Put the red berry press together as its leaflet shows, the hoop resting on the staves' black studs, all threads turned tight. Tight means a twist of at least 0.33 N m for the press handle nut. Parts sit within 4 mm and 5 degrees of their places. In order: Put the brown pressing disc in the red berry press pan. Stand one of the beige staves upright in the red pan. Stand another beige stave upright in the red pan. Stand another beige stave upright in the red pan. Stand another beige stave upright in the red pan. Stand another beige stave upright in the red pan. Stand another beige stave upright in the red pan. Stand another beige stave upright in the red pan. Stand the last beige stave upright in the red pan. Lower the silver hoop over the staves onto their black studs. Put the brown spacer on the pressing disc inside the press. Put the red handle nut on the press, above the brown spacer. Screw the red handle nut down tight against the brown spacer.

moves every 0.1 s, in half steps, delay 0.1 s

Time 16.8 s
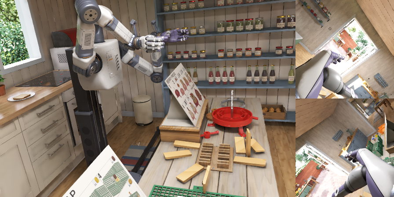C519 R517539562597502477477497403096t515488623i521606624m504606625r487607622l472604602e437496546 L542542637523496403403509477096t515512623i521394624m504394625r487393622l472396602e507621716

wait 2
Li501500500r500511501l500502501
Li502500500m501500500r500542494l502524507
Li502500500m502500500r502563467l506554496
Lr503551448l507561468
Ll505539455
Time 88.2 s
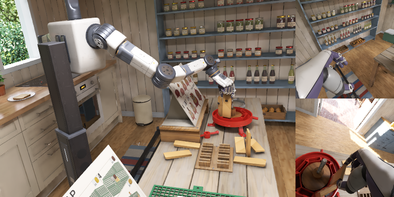C519 R602629592509599511574500433027t514518624i515574625m507545563r489543556l478542551e512581552 L433580745547586481445512417053t515487624i524419626m507419625r490460566l479461560e315539716

R500510500
R501510498
R499510497
R497510497
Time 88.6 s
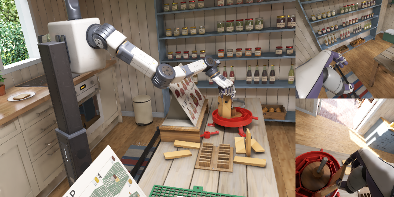C519 R602632593509599510574500433027t515517624i515574625m507545563r489543556l478542551e512581553 L433580745547586481445512417053t515487624i524419626m507419625r490460566l479461560e315539716

R497510497
R500500500
hold
hold
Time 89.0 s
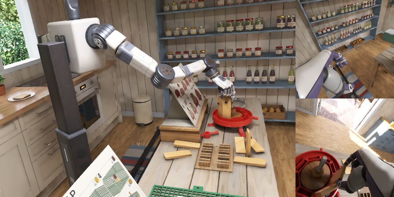C519 R601632592509599510574500433027t516517624i515574625m507545563r489543556l478542551e512581553 L433580745547586481445512417053t515487624i524419626m507419625r490460566l479461560e315539716

hold
hold
hold
R499496502
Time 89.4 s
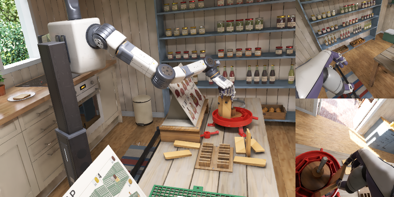C519 R601632592509599510574500433027t516517624i515574625m507545563r489543556l478542551e512581553 L433580745547586481445512417053t515487624i524419626m507419625r490460566l479461560e315539716

R502494501
R502490501
R500490500
hold
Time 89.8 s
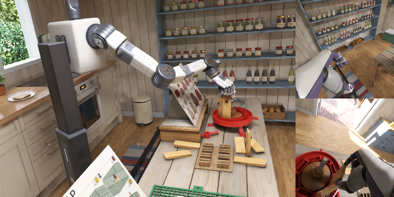C519 R602631593509599510574500433027t516517624i515574625m507545563r489543556l478542551e512581553 L433580745547586481445512417053t515487624i524419626m507419625r490460566l479461560e315539716

hold
hold
hold
hold
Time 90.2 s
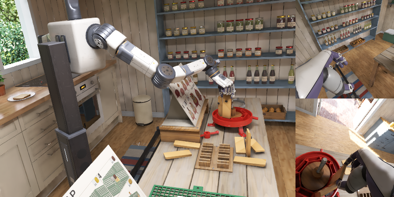C519 R602630593509599510574500433027t516517624i515574625m507545563r489543556l478542551e512581553 L433580745547586481445512417053t515487624i524419626m507419625r490460566l479461560e315539716

Rt499511499
hold
hold
hold
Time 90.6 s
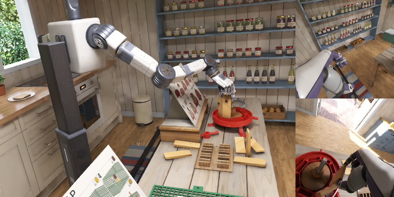C519 R602630593509599510574500433027t514518625i515574625m507545563r489543556l478542551e512581553 L433580745547586481445512417053t515487624i524419626m507419625r490460566l479461560e315539716

R501502498
R499506497502498501500
R495506494
R494504494t502510498
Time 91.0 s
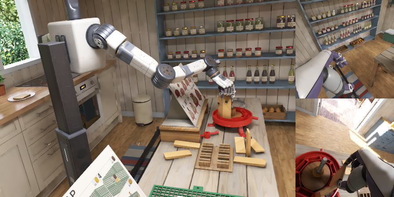C519 R601631592509599511575500434027t514518625i515574625m507545563r489543556l478542551e512581552 L433580745547586481445512417053t515487624i524419626m507419625r490460566l479461560e315539716

R494504494
R495506494
R497508497
R500508500
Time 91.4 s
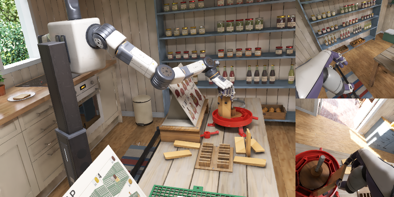C519 R600632591509599511575500434027t515517624i515574625m507545563r489543556l478542551e511582550 L433580745547586481445512417053t515487624i524419626m507419625r490460566l479461560e315539716

R500510500
R500510500
hold
hold
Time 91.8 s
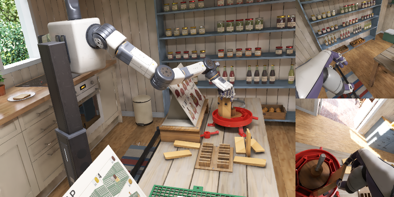C519 R600634591509599511575501434027t515517624i515574625m507545563r489543556l478542551e511582551 L433580745547586481445512417053t515487624i524419626m507419625r490460566l479461560e315539716

hold
R500510500
R500518500t500508499i501493499
Rt500503500i500497500
R500506500t500499500i500501500
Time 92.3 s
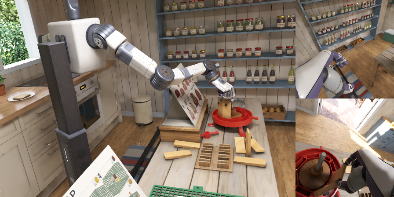C519 R600636591509599511575500434027t515517624i515574625m507545563r489543556l478542551e511583551 L433580745547586481445512417053t515487624i524419626m507419625r490460566l479461560e315539716

Rt500497500i500503500
Rt500497500
hold
R499496502
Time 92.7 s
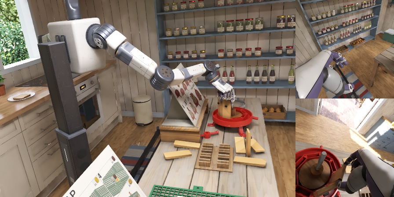C519 R600637591509599511575500434031t515515624i515577626m507545563r489543556l478542551e510583552 L433580745547586481445512417053t515487624i524419626m507419625r490460566l479461560e315539716

R500478500
R499460497500498500500t500496500i500505500m500500502r500499501l500499501
R490458484498488499500m500499505r500500503l500500503
R482470471497478501500m500500506r500499504l500499504
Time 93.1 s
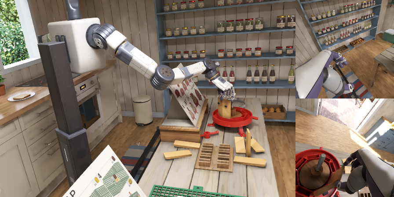C519 R600633591509599511575500434033t515513624i515578626m507545563r489543556l478542551e511582550 L433580745547586481445512417053t515487624i524419626m507419625r490460566l479461560e315539716

R475480461497468503500t500499500m500500506r501497505l501498505
R470486457499462502500t500501500m500500506r500498506
R466488454497460501500t500501500r500500504l501500502e478456405
R466488454497460501500r500501503l501500502
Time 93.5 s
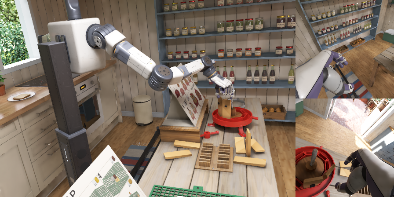C519 R595628584506599510587500451037t515511624i515582626m507544571r490540562l478540557e508578535 L433580745547586481445512417053t515487624i524419626m507419625r490460566l479461560e315539716

R469486452497460503500m499500501r500500502
R468488454497460503500
R468488454497462501500l500499501
R466490454497460501500
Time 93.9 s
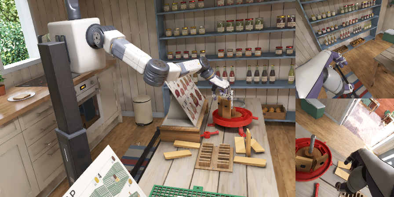C519 R588625574502600509598500478037t515511624i515582626m506544574r490541565l479540559e503565517 L433580745547586481445512417053t515487624i524419626m507419625r490460566l479461560e315539716

R466490456497460501500e466452447
R465492458496460501500e453482456
R464494455496460501500e448496460
R464494455496460499500e451492463
